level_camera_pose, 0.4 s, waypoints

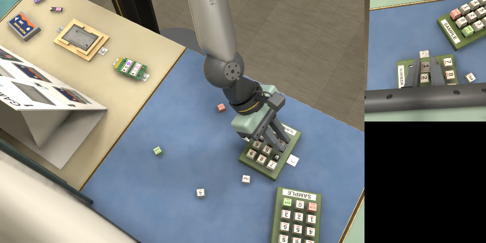R 134 747 286, 53 75 -39, -59 0 -81, 15. Base. Camera 822, -10 90 42, 99 11 0
R533687322553575461441500419015 B500500500

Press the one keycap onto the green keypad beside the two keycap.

R536688322554576464445500416000
